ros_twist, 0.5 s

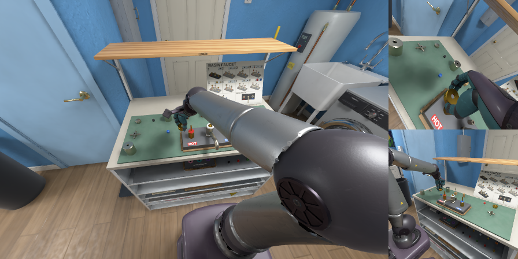R 474 145 143, 0 0 -100, 91 41 0, 33, tips 15 22 124, 24 70 126, 6 71 125, -10 42 56, -22 41 51. Base. Head -7 46. Camera 21 144 580, 69 -9 -72, -13 -99 0

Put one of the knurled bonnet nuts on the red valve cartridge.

twist: {linear: {x: 0.016, y: -0.058, z: -0.007}, angular: {x: 0.00, y: 0.00, z: 0.04}}
gripper: {position: 0.018}
thumb: {thumb_x: 0.002, thumb_y: 0.014, thumb_z: -0.008}
index: {index_x: 0.000, index_y: -0.003, index_z: -0.002}
middle: {middle_x: 0.000, middle_y: -0.004, middle_z: -0.002}
ring: {ring_x: 0.000, ring_y: 0.000, ring_z: 0.000}
little: {little_x: 0.000, little_y: 0.000, little_z: 0.000}
cmd_vel: {linear: {x: 0.000, y: 0.000}, angular: {z: 0.000}}
head: {pan: 0.00, tilt: 0.00}
